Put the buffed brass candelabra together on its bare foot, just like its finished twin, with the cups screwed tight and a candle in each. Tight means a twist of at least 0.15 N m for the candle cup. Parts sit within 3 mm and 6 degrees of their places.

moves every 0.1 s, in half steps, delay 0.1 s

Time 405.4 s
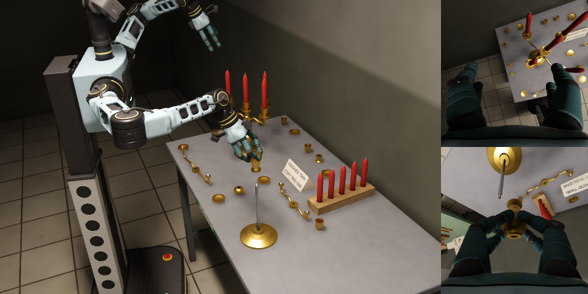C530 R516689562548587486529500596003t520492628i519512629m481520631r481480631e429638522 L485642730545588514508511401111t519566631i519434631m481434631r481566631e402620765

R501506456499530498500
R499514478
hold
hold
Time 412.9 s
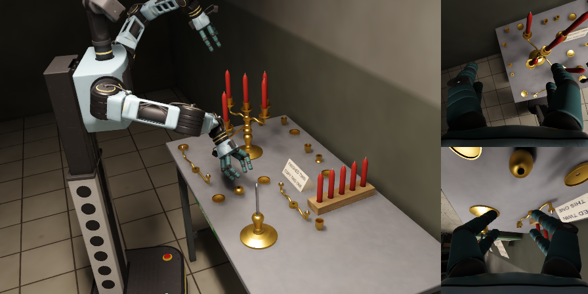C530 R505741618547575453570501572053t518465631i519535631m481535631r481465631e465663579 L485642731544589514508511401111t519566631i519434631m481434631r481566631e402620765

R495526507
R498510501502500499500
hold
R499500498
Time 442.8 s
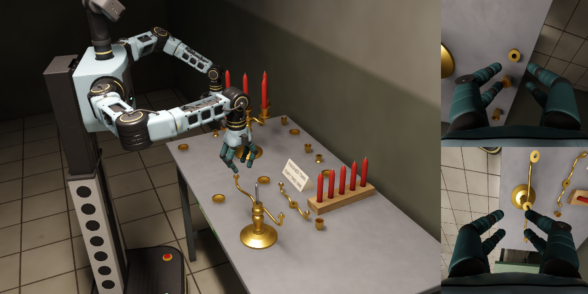C530 R503690555500600500587500550032t519476631i519524631m481525631r481476631e433640524 L482745750498600498449500586039t519528631i519472631m481472631r481528631e420648763

R491492500
L500510500503508496500
hold
L499500498
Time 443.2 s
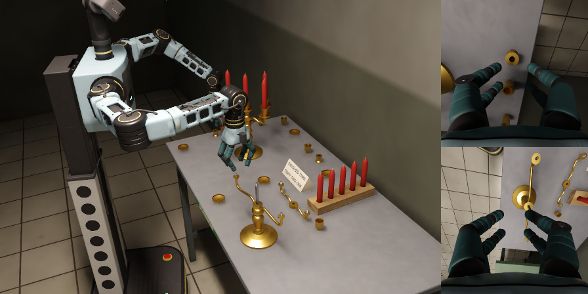C530 R502689555500600500587500550032t519476631i519524631m481525631r481476631e432640524 L482749750500600500458500591039t519528631i519472631m481472631r481528631e421649762

hold
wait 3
L499498503
hold
hold
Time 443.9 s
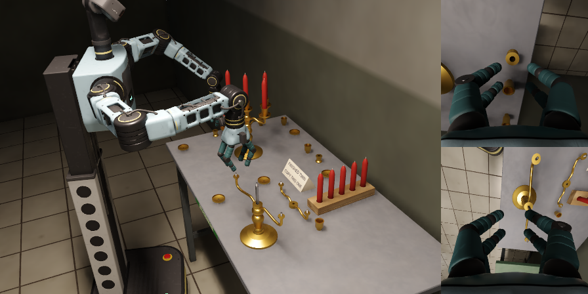C530 R502689556500600500587500550032t519476631i519524631m481525631r481476631e432640524 L482749750500600500458500591039t519528631i519472631m481472631r481528631e421649762

hold
hold
L498516496
L501534493
L501554490
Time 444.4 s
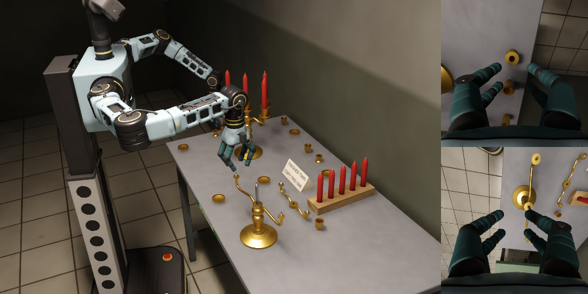C530 R502689556500600500587500550032t519476631i519524631m481525631r481476631e432640524 L482750750500600500457500591039t519528631i519472631m481472631r481528631e421650762

L502564492
L501564493
L498554496
L497534499
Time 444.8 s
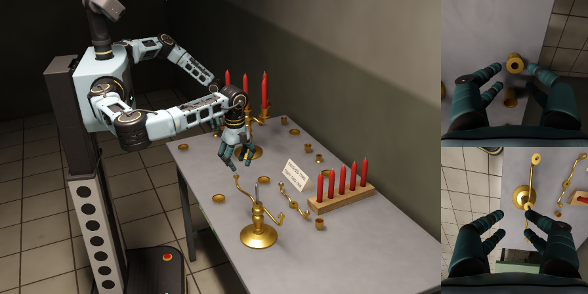C530 R502689556500600500587500550032t519476631i519524631m481525631r481476631e432640524 L483760749499600500457500590039t519528631i519472631m481472631r481528631e425655759

L497518499
hold
hold
hold
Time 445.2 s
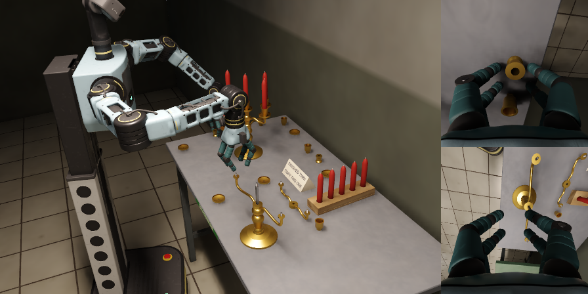C530 R502689555500600500587500550032t519476631i519524631m481525631r481476631e432640524 L483762749500600500457500590039t519528631i519472631m481472631r481528631e426656758

hold
Lt500495500i500505500m500505500r500495500
hold
Lt500494500i500505500m500505500r500495500
Lt500494500i500505500m500505500r500495500
Lt500494500i500505500m500505500r500495500
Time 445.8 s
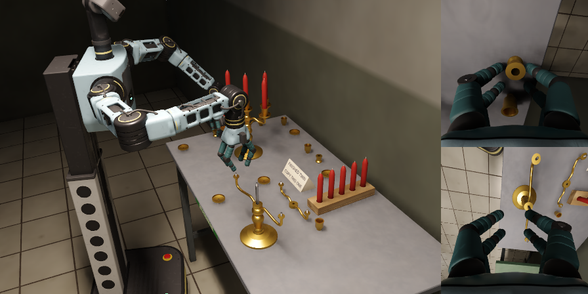C530 R502689556500600500587500550032t519476631i519524631m481525631r481476631e432640524 L483762749500600500457500591028t519522631i519477631m481477631r481523631e426656758

Lt500494500i500505500m500505500r500495500
Lt500494500i500505500m500505500r500495500
Lt500494500i500505500m500505500r500495500
Lt500499500i500501500m500505500r500495500
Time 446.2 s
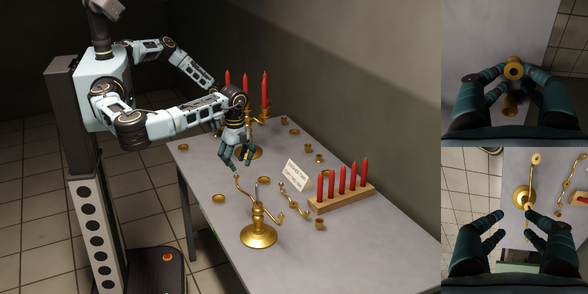C530 R502689556500600500587500550032t519476631i519524631m481525631r481476631e432640524 L483762749500600500457500591017t519515632i519482631m481483631r481517631e426656758

Lm500505500r500495500
Li500500499m500505500r500495500
Lt500500499m500505500r500495500
Lm500505500r500495500
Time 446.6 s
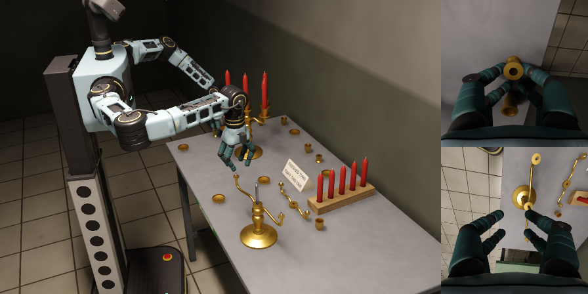C530 R502689555500600500587500550032t519476631i519524631m481525631r481476631e432640524 L483762749500600500457500591018t519515632i519481631m481488631r481512631e426656758

Lm500505500r500495500
Lm500505500r500495500
Lt500496499i500505499m500504498r500496498
Lt500492497i500513496m500510494r500490494
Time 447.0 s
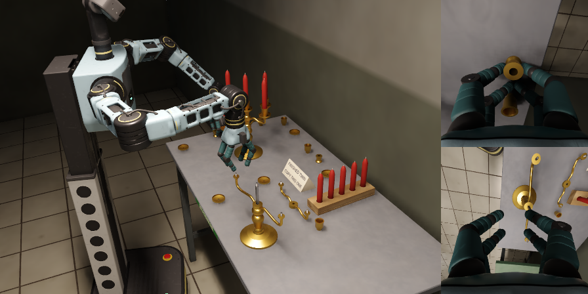C530 R502689556500600500587500550032t519476631i519524631m481525631r481476631e432640524 L483762749500600500457500591018t519516631i519481631m481493631r481507632e426656758

Lt500487495i500519492m500517490r500483490
L498488501t500488495i500519492
L497470499t500488495m500516491r500484491
L497440499
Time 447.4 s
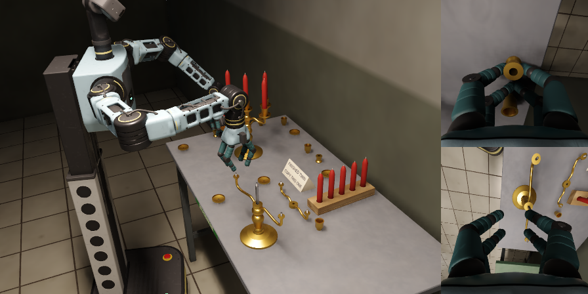C530 R502689556500600500587500550032t519476631i519524631m481525631r481476631e432640524 L483762749500600500458500591014t519513630i519483630m481495630r481505630e426655758

L496406497
L494378494
L491360489
L486354483
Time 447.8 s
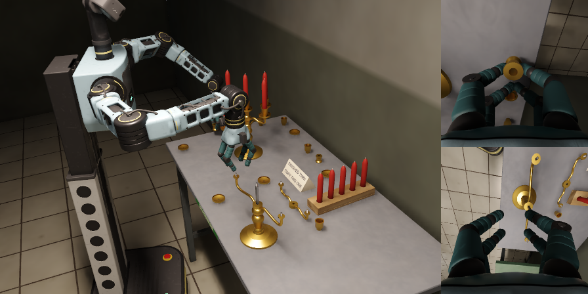C530 R502689556500600500587500550032t519476631i519524631m481525631r481476631e432640524 L482748748500600500457500591014t519513630i519483630m481495630r481505630e419649763

L482350476
L476354465
L467360452
L457374435498498501500
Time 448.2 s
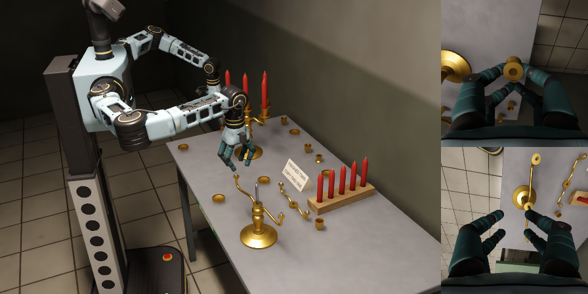C530 R502689556500600500587500550032t519476631i519524631m481525631r481476631e432640524 L480726744501600500457500590014t519513630i519483630m481495630r481505630e410643767

Re501500502 L445392416e468478508
L438410400e481478503
L436422387
L440430378
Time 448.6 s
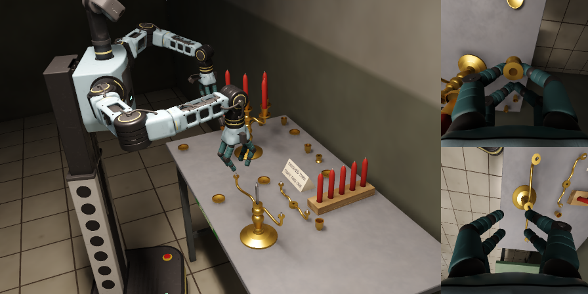C530 R502689556500600500587500550032t519476631i519524631m481525631r481476631e432640524 L472709732501600500457501590014t519513630i519483630m481495630r481505630e405640768

L444432373
L451434369
L456434367
L462434365499498503500
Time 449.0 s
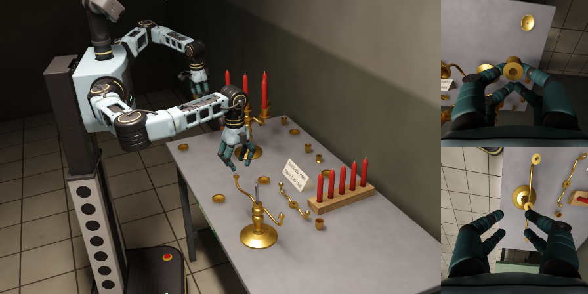C530 R502689556500600500587500550032t519476631i519524631m481525631r481476631e432640524 L464699713501600500457500590014t519513630i519483630m481495630r481505630e411636766

L466434363e591446450
L469436364e594442439
L471438365e593438428
L473444380e580442426
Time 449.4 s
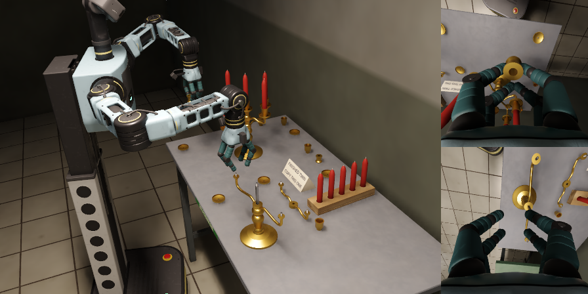C530 R502689555500600500587500550032t519476631i519524631m481525631r481476631e432640524 L460689692501600501456500590014t519513630i519483630m481495630r481505630e425628758

L478454402e563454436
L483466432e543472454
Le524486473
L493490483
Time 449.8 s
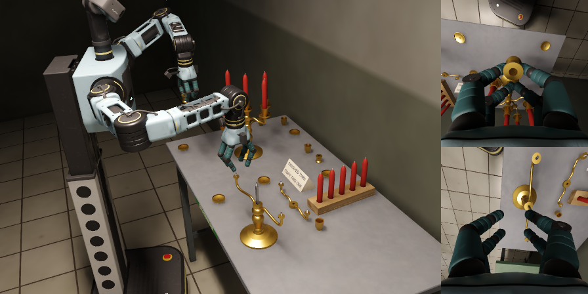C530 R502690555500600500587500550032t519476631i519524631m481525631r481476631e432640524 L457682678500600501456499590014t519513630i519483630m481495630r481505630e433622750

hold
hold
R498498501
hold
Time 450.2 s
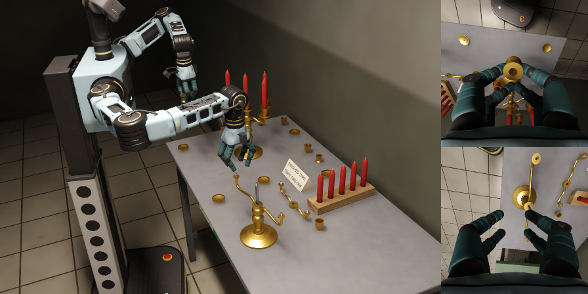C530 R502689555500600500587500550032t519476631i519524631m481525631r481476631e432640524 L457682676500600500456500590014t519513630i519483630m481495630r481505630e434622749

B502498499
B508492495
B516483489
B525473484
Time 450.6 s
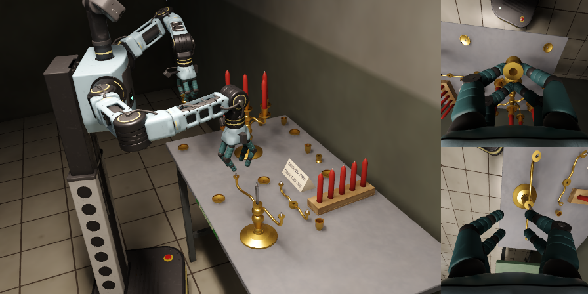C530 R503689552500600500588500548032t519476631i519524631m481525631r481476631e434640520 L460682674501600499457501590014t519513630i519483630m481495630r481505630e438622745

L506500490 B533464479
B539457476
B543453473
B545451471
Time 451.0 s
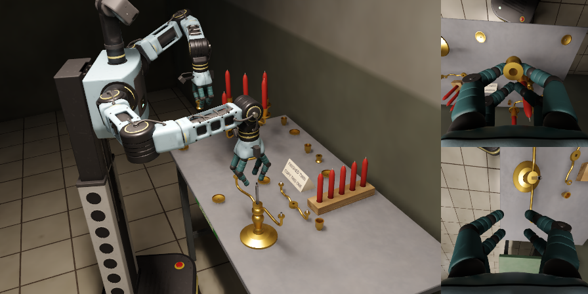C530 R515690527500600500591500542032t519476631i519524631m481525631r481476631e442640501 L479682651500600500463500593014t519513630i519483630m481495630r481505630e461622726

B546450470
B544451471
B541454473
B536460476
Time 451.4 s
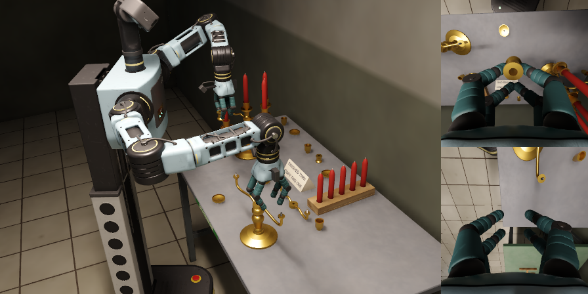C530 R524690497500600500594500535032t519476631i519524631m481525631r481476631e449640478 L499682624500600500471500596014t519513630i519483630m481495630r481505630e487622700

B531467481
B523476486
B514485491
hold
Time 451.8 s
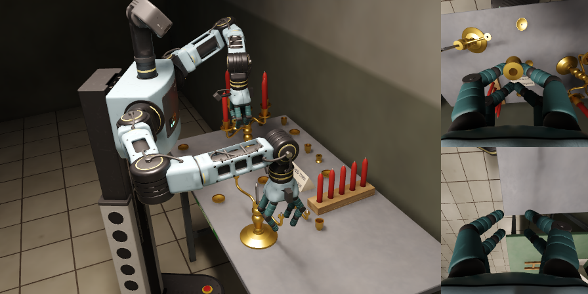C530 R529690481500600501595500531032t519476631i519524631m481525631r481476631e453640465 L509682608500600500475500597014t519513630i519483630m481495630r481505630e500622686

hold
hold
hold
hold
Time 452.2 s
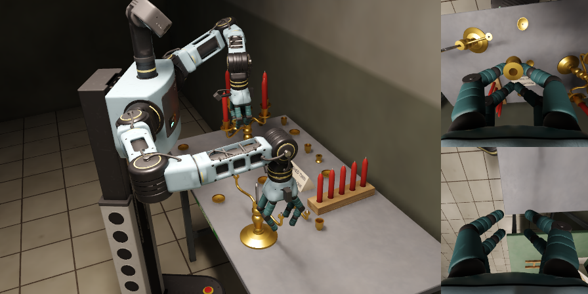C530 R528689482500600500595500531032t519476631i519524631m481525631r481476631e453640464 L508682609500600500475500597014t519513630i519483630m481495630r481505630e501622685

hold
hold
hold
hold
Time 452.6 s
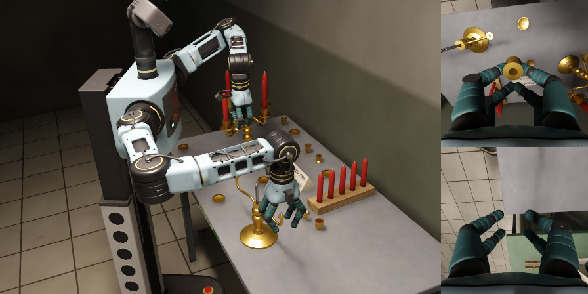C530 R528690481500600500595500531032t519476631i519524631m481525631r481476631e453640464 L509682608500600500475500597014t519513630i519483630m481495630r481505630e501622685

hold
hold
L504502486
L506504469
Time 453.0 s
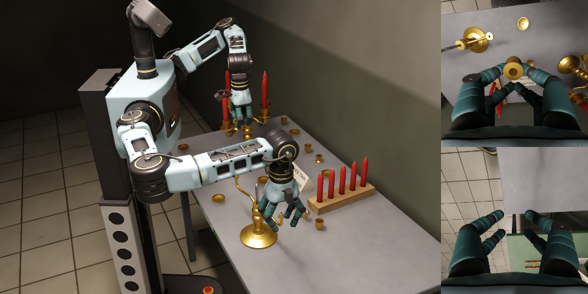C530 R528689481500600500595500531032t519476631i519524631m481525631r481476631e453640464 L509682608500600500475500597014t519513630i519483630m481495630r481505630e501622684

L515508439
L522510415
L528514393
L529516379e544498377
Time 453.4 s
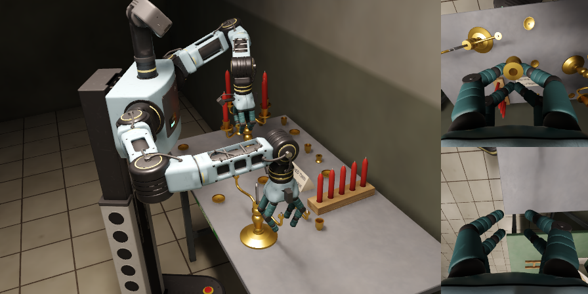C530 R528689481500600500595500531032t519476631i519524631m481525631r481476631e453640464 L512683597500600501475499597014t519513630i519483630m481495630r481505630e507621673

L530518372499498498500e537500372
L529518370e529506370
L529520370e520514370
L528522373e512520372
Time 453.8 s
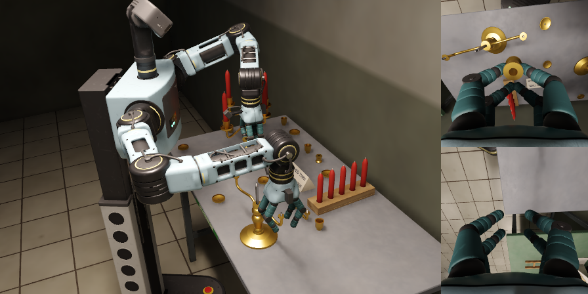C530 R528690481500600500595500531032t519476631i519524631m481525631r481476631e453640464 L517686578499600501474499597014t519513630i519483630m481495630r481505630e512621653

L526534381e505528381
L524544393e499534391
L517550422e498534421
L510548451
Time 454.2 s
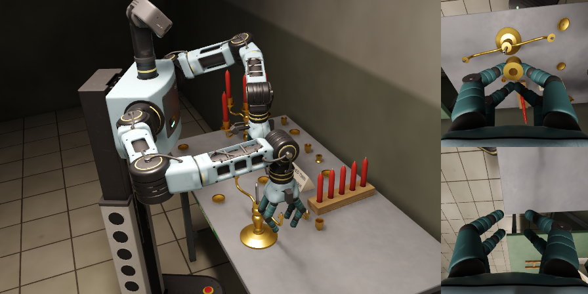C530 R528690481500600500595500531032t519476631i519524631m481525631r481476631e453640464 L521692560499600501474499597014t519513630i519483630m481495630r481505630e513626636

L504534477
hold
hold
hold
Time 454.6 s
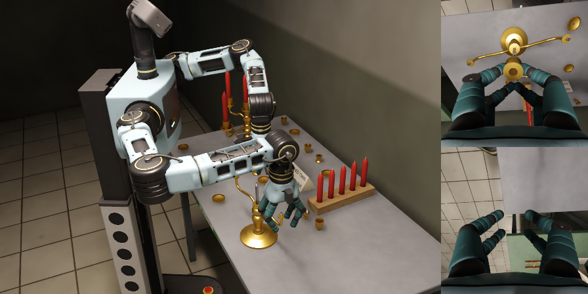C530 R528689481500600500595500531032t519476631i519524631m481525631r481476631e453640464 L522697557500600501474500597014t519513630i519483630m481495630r481505630e513628632

hold
Lt500489496i500519492
hold
hold
hold
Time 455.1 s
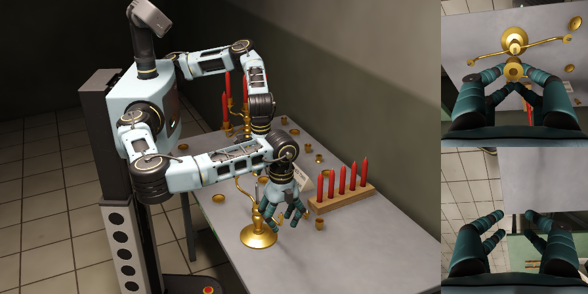C530 R528689481500600500595500531032t519476631i519524631m481525631r481476631e453640464 L522697557500600500474500597014t519513630i519483630m481495630r481505630e513628632

hold
L498500505
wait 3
L497498504
hold
hold
